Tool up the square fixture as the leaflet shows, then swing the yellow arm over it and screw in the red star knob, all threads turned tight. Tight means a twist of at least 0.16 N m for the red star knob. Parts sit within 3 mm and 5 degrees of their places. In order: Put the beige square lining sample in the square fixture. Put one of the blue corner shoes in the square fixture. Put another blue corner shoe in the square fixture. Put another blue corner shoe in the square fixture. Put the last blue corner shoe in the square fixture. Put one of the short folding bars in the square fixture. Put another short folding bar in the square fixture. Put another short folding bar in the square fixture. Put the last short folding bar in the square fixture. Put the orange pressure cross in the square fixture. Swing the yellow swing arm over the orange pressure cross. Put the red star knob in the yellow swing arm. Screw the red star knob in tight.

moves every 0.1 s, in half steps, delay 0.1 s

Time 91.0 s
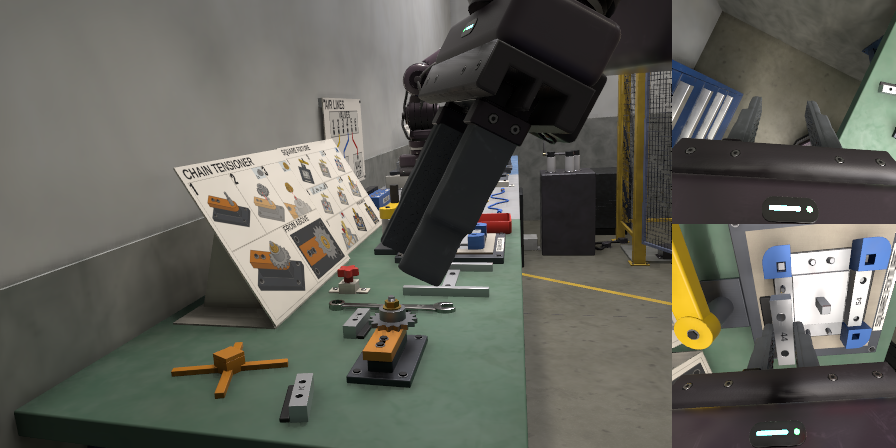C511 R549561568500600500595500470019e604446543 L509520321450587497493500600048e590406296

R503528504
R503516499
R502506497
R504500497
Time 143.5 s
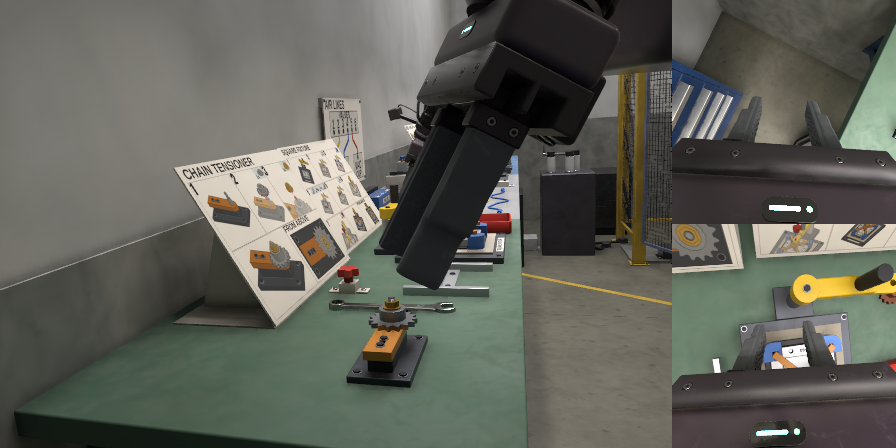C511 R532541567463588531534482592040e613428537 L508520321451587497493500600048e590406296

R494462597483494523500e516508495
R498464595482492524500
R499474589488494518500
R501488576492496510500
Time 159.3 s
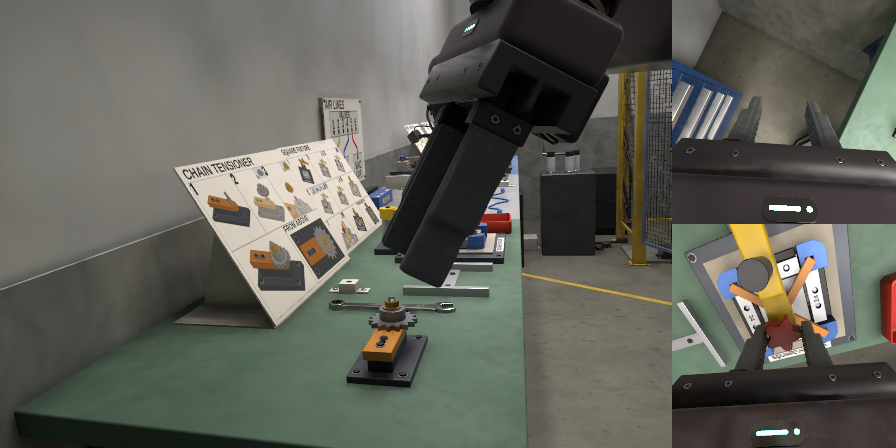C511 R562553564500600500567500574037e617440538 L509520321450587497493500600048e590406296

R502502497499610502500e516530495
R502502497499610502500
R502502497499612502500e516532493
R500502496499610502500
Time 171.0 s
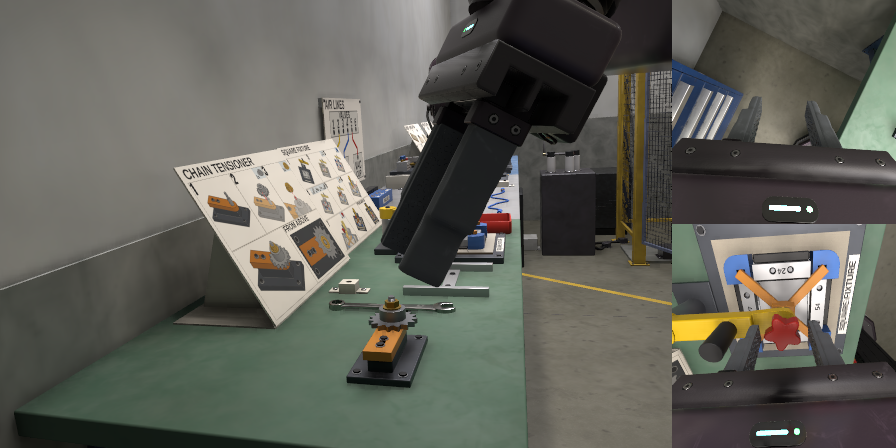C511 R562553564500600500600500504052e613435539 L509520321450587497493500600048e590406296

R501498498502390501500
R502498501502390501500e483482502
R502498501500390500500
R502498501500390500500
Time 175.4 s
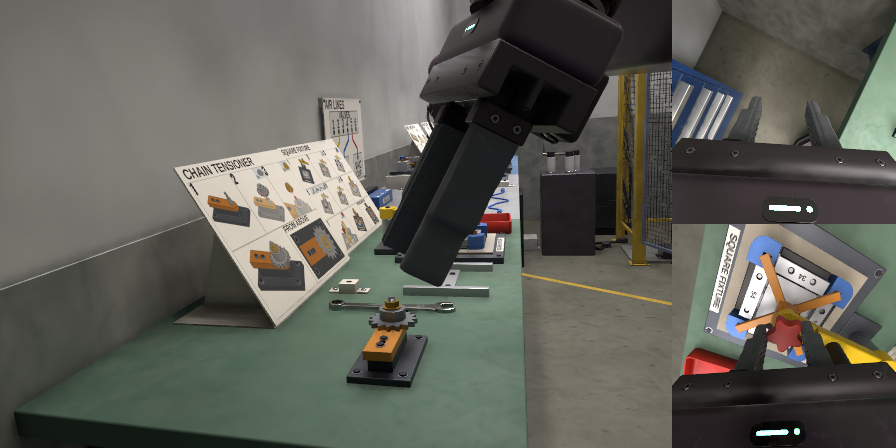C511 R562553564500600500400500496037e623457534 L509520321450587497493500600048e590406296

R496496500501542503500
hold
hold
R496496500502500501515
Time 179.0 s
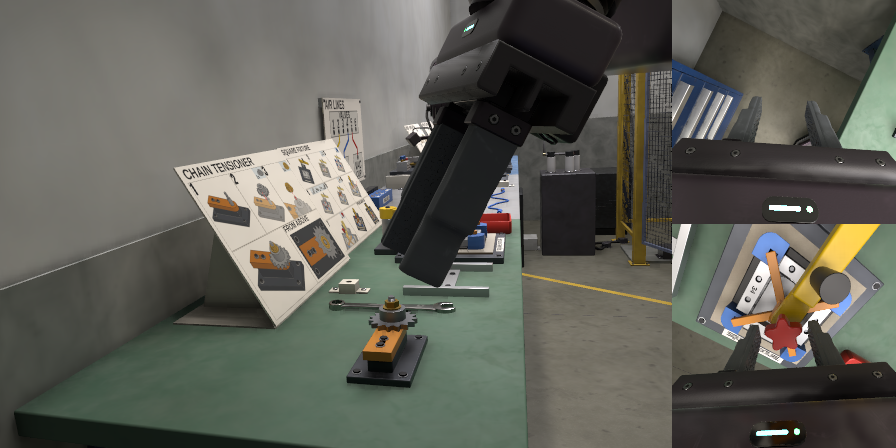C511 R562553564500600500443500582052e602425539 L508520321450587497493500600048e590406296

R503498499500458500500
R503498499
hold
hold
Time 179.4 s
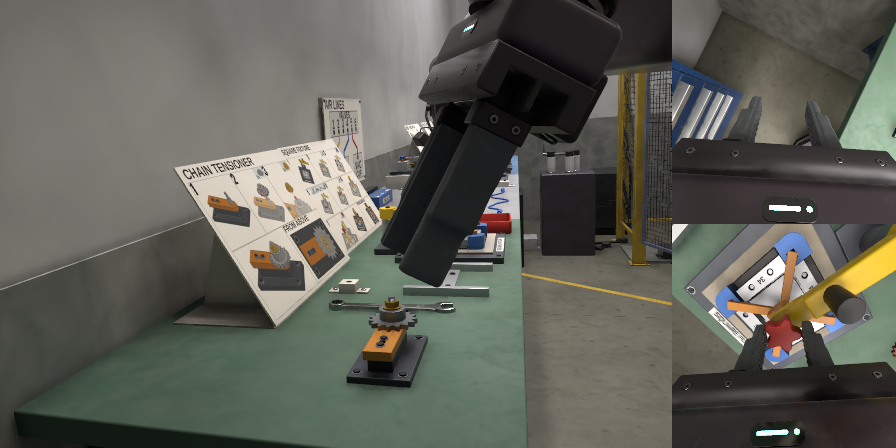C511 R562553564500600500434500575037e601424539 L509520321450587497493500600048e590406296

hold
R504498497500506500500
R504498497500530500490
R504498497500560500500
R504498497500586500500e521516500
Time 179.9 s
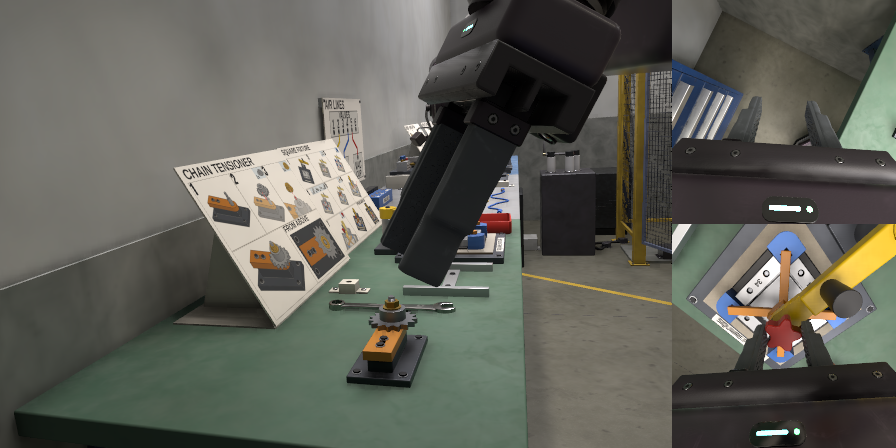C511 R562553564500600500454500589037e602424539 L508520321450587497493500600048e590406296

R504498497500604500500
R504498497500610500500
R505498496500610500500e521518500
R505498496500610500500
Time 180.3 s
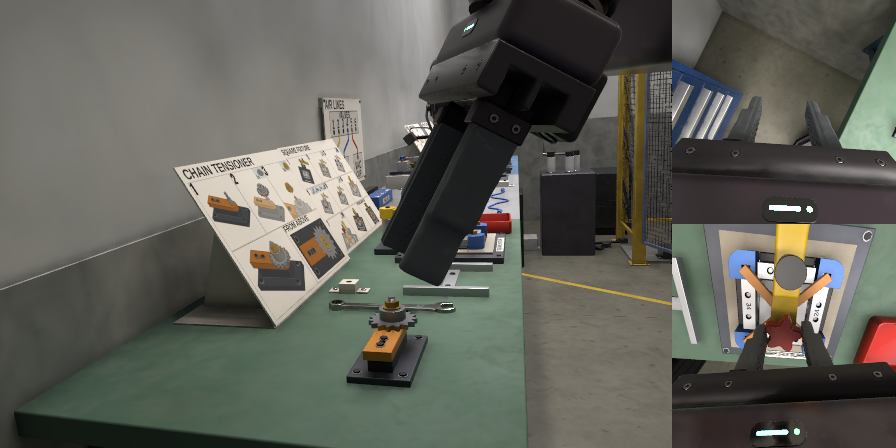C511 R562553565500600500533500594037e607428539 L509520321450587497493500600048e590406296

R505498496500610500500
R503498495500610500500e522522498
R503498495500610500500
R503498495499610502500
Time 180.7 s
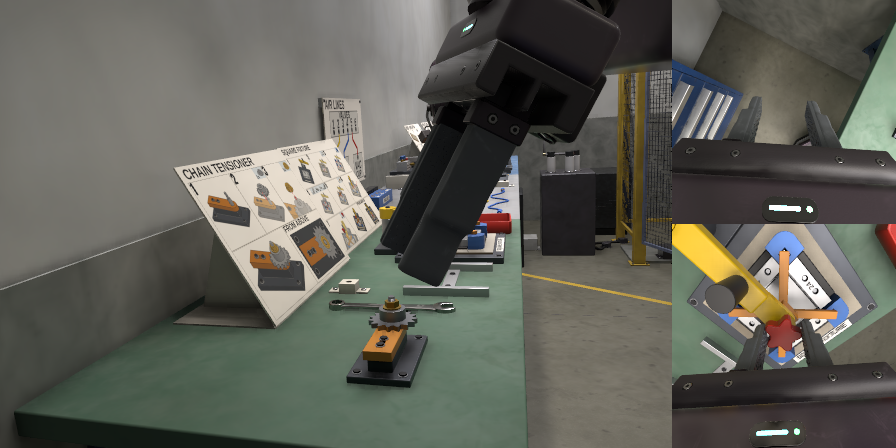C511 R562553564500600500596500527037e611433539 L509520321450587497493500600048e590406296

R503498495499610502500e521522496
R501498494500610500500
R501498494500610500500e518526496
R501498494499610502500
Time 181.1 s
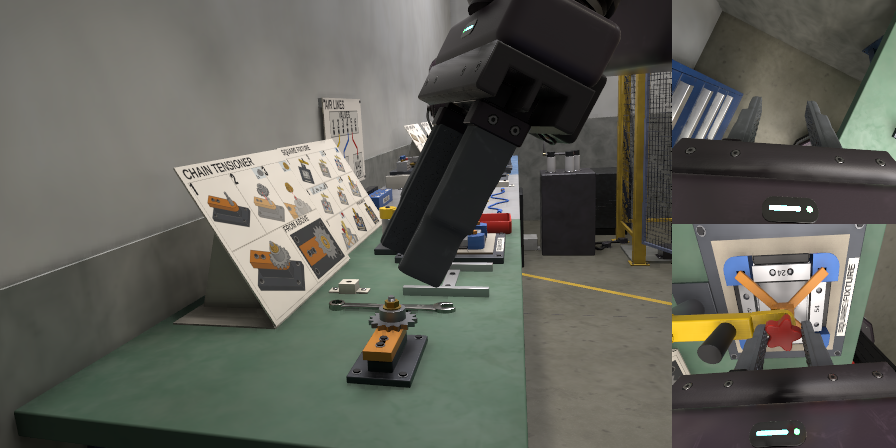C511 R562553564500600500589500455037e615438538 L509520321450587497493500600048e590406296

R500498496499610502500e515528497
R500498496499610502500
R498498495499612502500e514526496
R499498497499610502500
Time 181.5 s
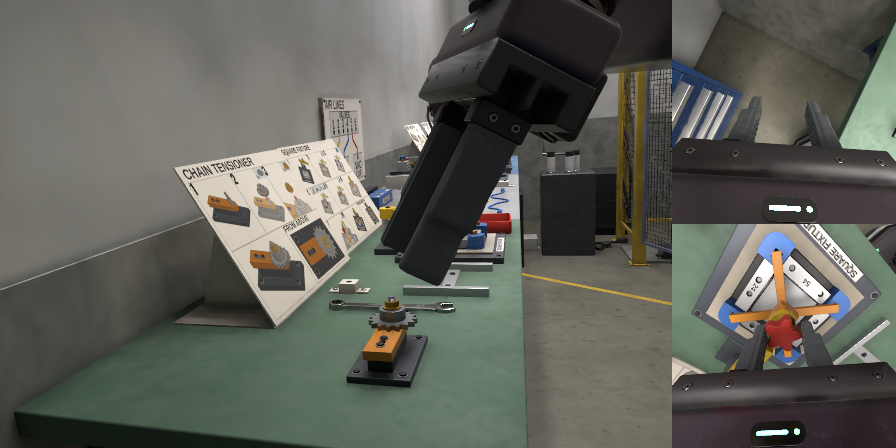C511 R562554564500600500524500403037e619444537 L509520321451587497493500600048e589406296

R499498497499610502500e513532493
R499498497500610500500
R498498499499610502500e510528494
R498498499499612502500
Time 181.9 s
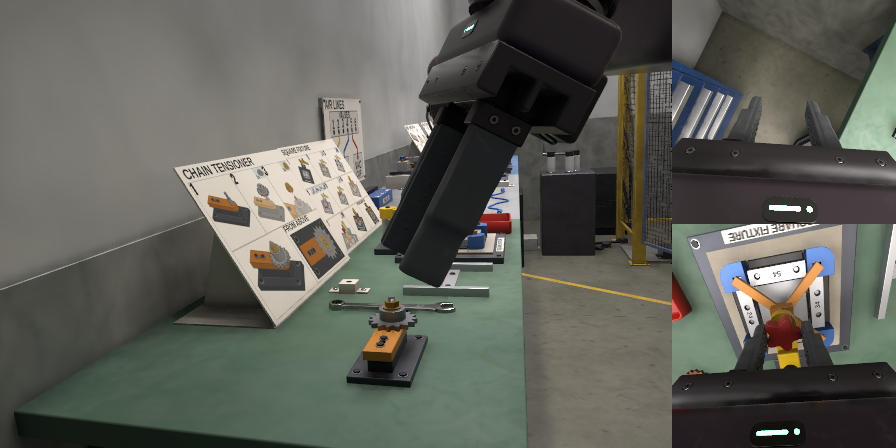C511 R562554564500600500435500424037e621450536 L509520321450587497493500600048e589406296

R500498500500610500500e511532492
R500498500502610501500
R500498500501608503500
R500498500499594502500e507528492
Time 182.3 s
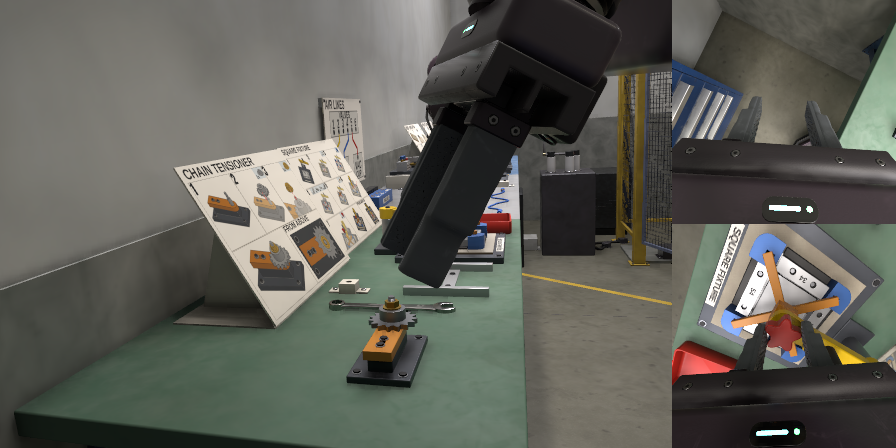C511 R562554564500600500401500487037e623456535 L509520321450587497493500600048e590406296

R502498501500574500500
R503498499502542501500
R501498498502514501500
hold
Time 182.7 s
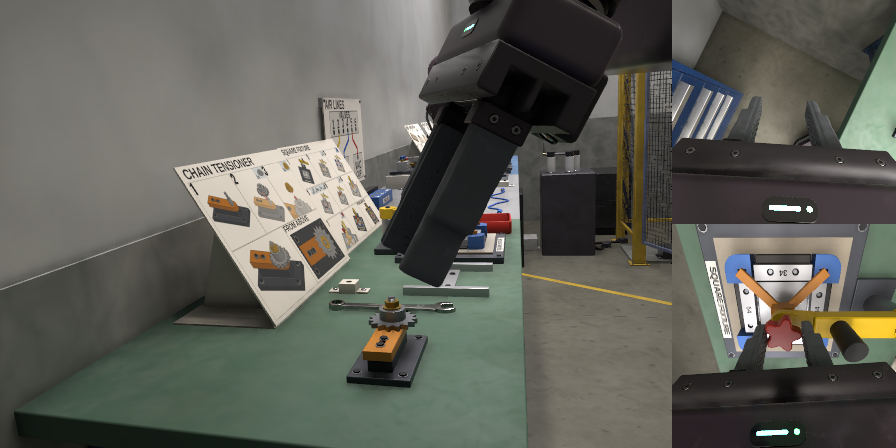C511 R562554564500600500403500523037e624459534 L509520321450587497493500600048e590406296

hold
R503498499500500500515
hold
hold
hold
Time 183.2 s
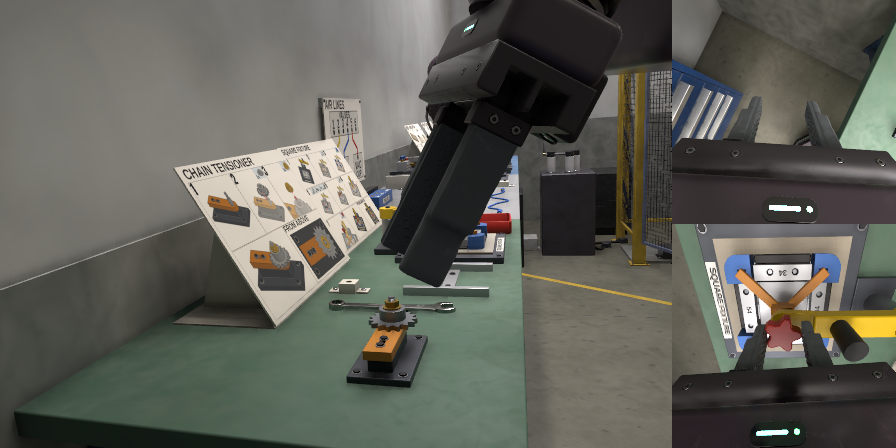C511 R562554564500600500403500523044e623459534 L509520321450587497493500600048e590406296

hold
hold
R501498498500494500500
R501498498500470500500
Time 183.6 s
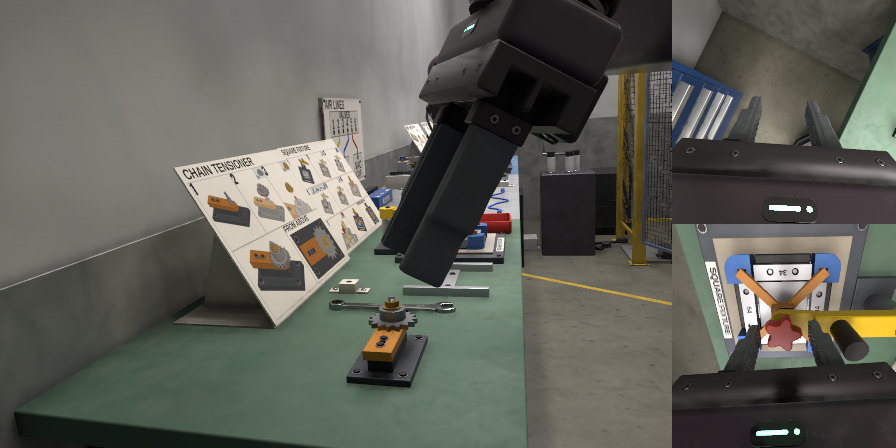C511 R562554564500600500402500521052e623459534 L509520321450587497493500600048e590406296

R501498498502442501500
R502500497502418501500e498482503
R502498497500402500500
R503498499500398500500
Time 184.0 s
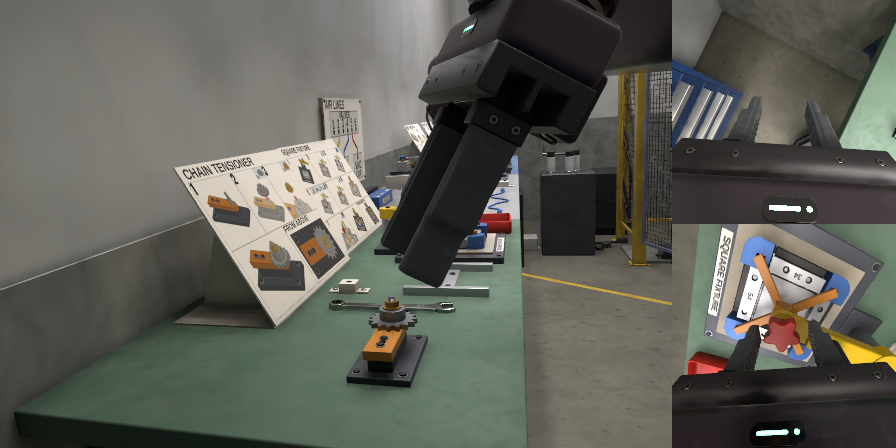C511 R561554564500600500407500463052e623454535 L509520321450587497493500600048e590406296

R503498499500396500500e493478505
R502498497500394500500
R504498497500396500500
R504498497500396500500e490472506
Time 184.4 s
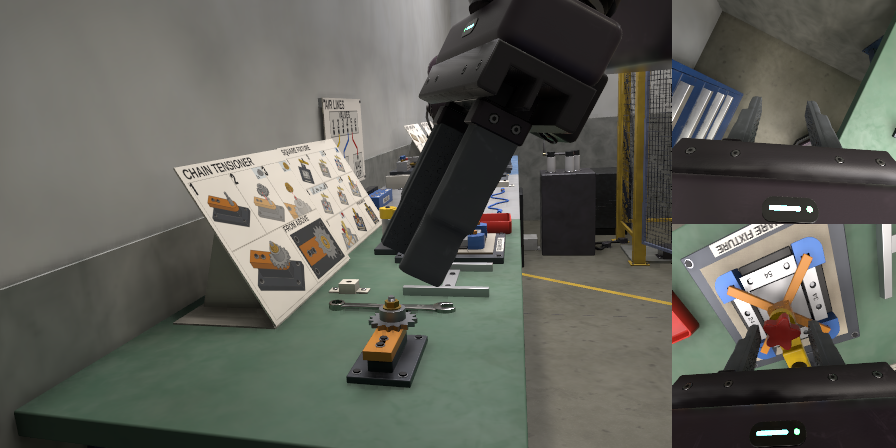C511 R562554564500600500462500407052e620448537 L509520321450587497493500600048e589406296

R503498499500396500500
R503498499502394501500e491476504
R504498497502394501500
R505500498500396500500e486476504
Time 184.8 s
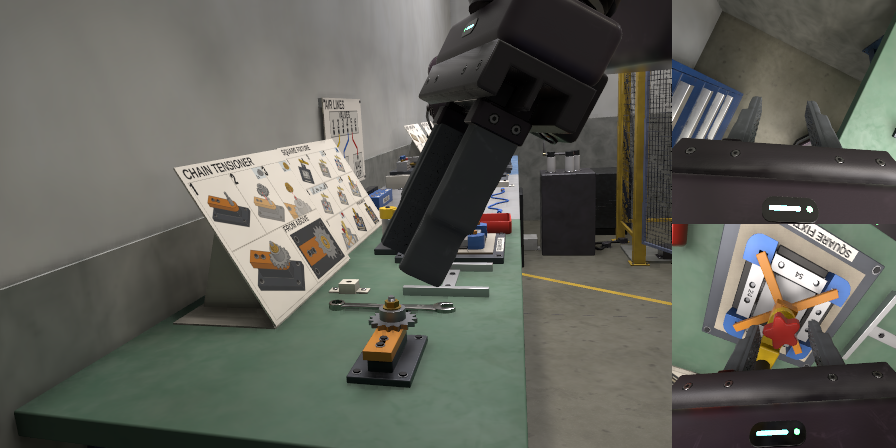C511 R562553564499600500541500409052e618442537 L509520321450587497493500600048e589406296

R503500499500394500500
R503498499502396501500e487478502
R504496500502396501500
R503498499500394500500e484482505
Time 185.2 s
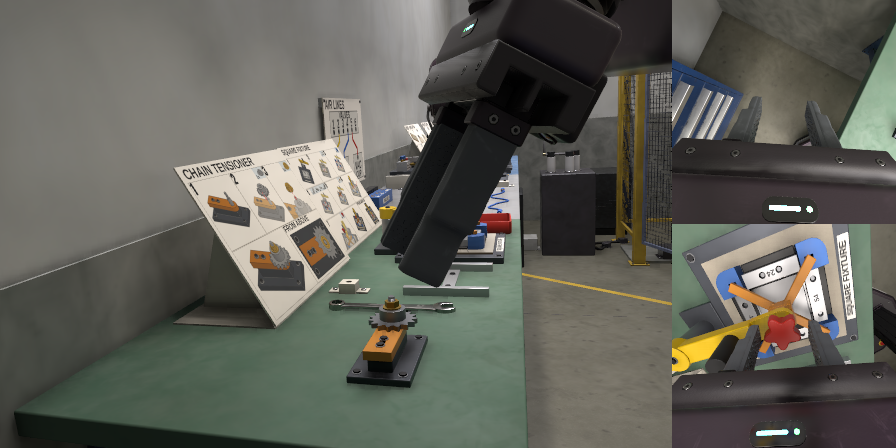C511 R562553564500600500597500477052e615437538 L509520321450587497493500600048e590406296

R502498501500398500500
R502498501502412501500
R503500499502430501478
R501498498500460500500
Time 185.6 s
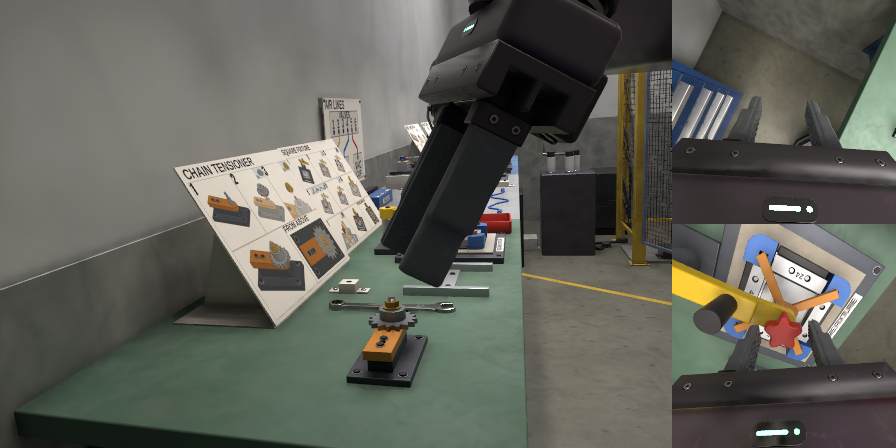C511 R562554564499600500594500534052e611433539 L509520321450587497493500600048e589406296

hold
R503498499
hold
hold
R501500498500504500500
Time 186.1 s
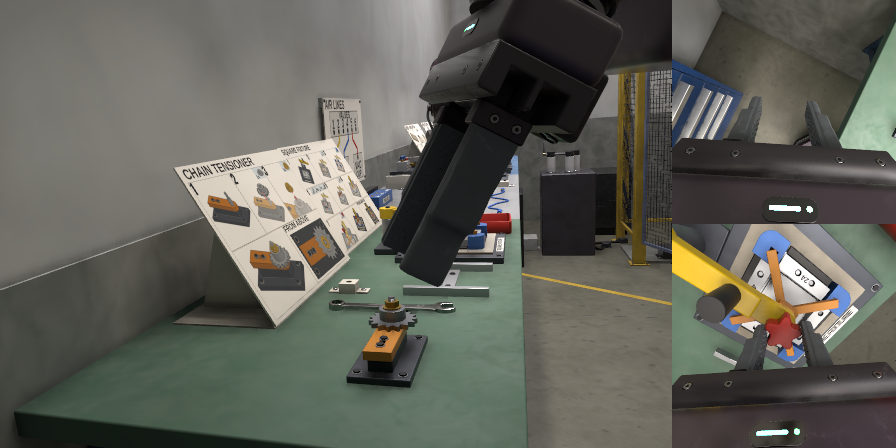C511 R562553564500600500592500539037e611432539 L509520321450587497493500600048e590406296

R501500498500530500490e510512499
R501500498499560502500
R501500498499586502500
R502500497500602500500e517524498
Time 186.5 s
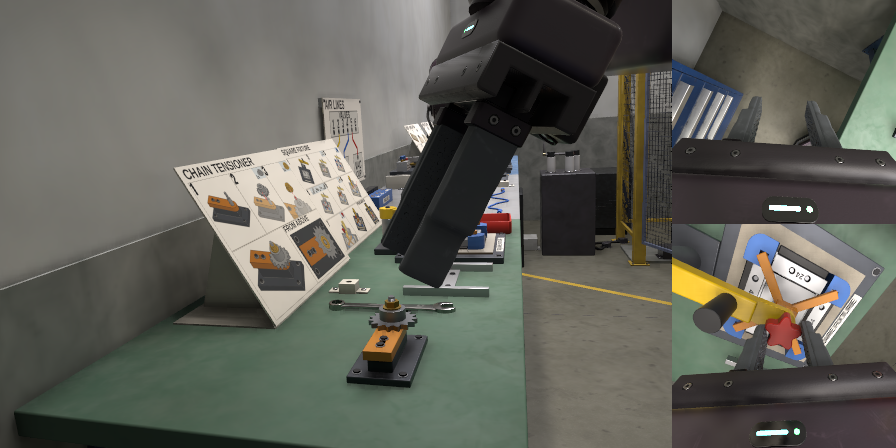C511 R562553564500600500600500498037e613435539 L509520321450587497493500600048e590406296

R501500498500608500500
R501500498499608502500
R501500498500610500500e519526495
R501500498500610500500
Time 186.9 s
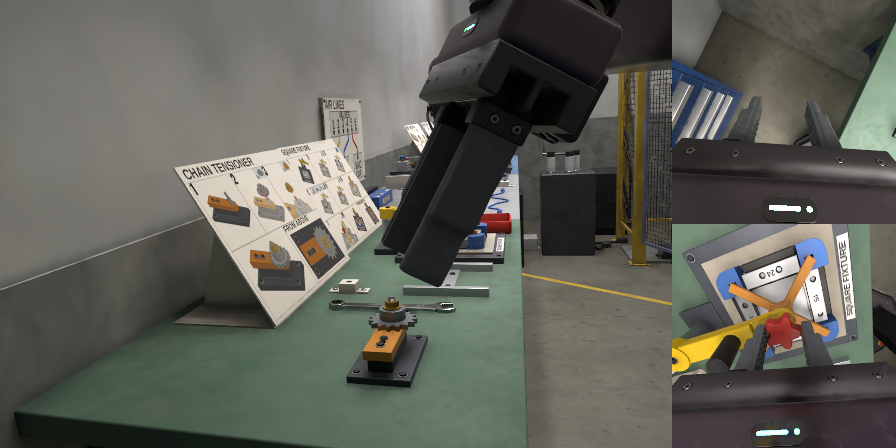C511 R562553564500600500565500424037e617441538 L509520321450587497493500600048e590406296

R501500498499608502500
R501500498500608500500e514526496
R502500497500610500500
R502500497499608502500
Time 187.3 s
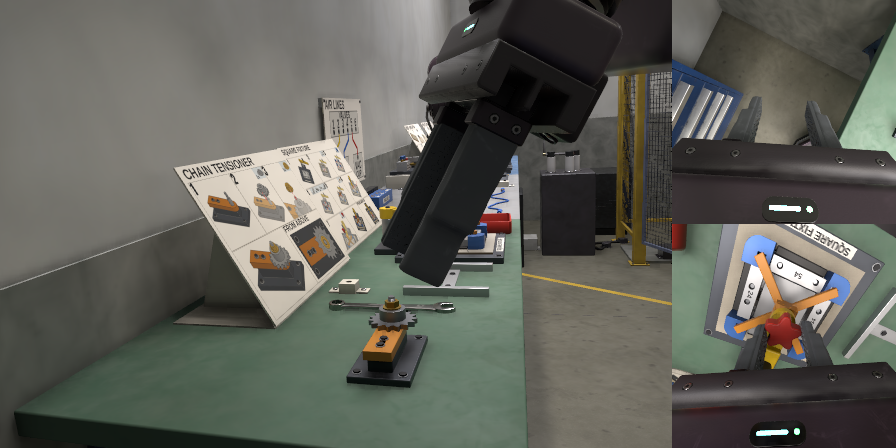C511 R562554564500600500487500401037e620446537 L509520321450587497493500600048e590406296

R502500497500592500500e510528494
R502498497500576500500
R502498497499562502500
R502498497500552500500
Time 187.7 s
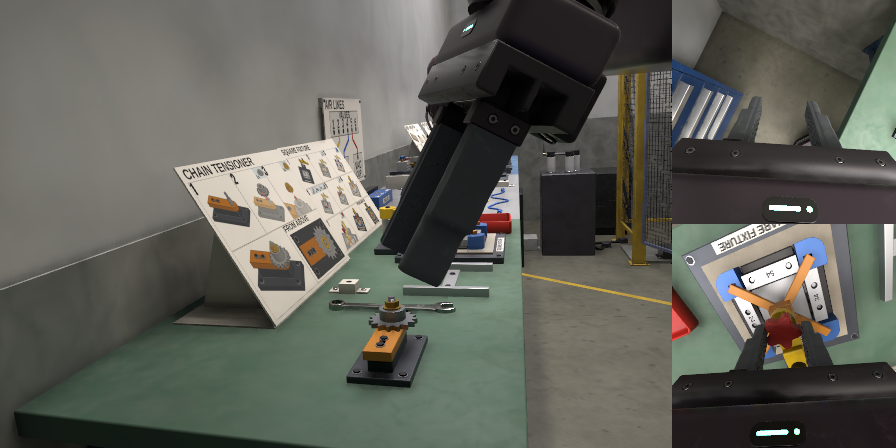C511 R562554564500600500437500423037e622451536 L509520321450587497493500600048e590406296

R502498497500542500500
R502498497500532500500
R502498497500518500500
hold
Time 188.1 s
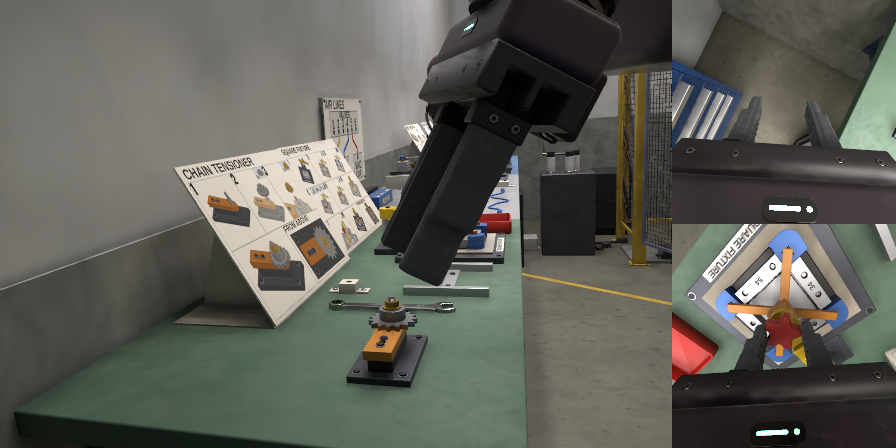C511 R561554564500600500418500442037e622452536 L509520321450587497493500600048e590406296

R503498495499506502500
hold
hold
R503498495500504500515
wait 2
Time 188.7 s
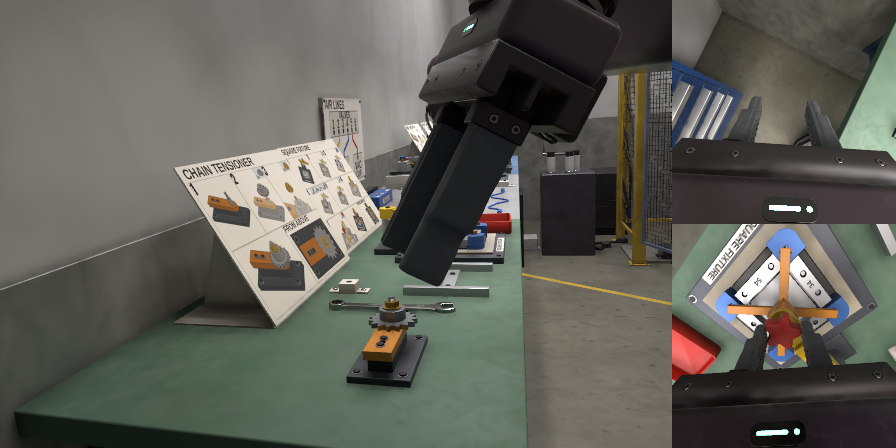C511 R561554564500600501418500443037e622452536 L509520321450587497493500600048e590406296

hold
hold
hold
hold
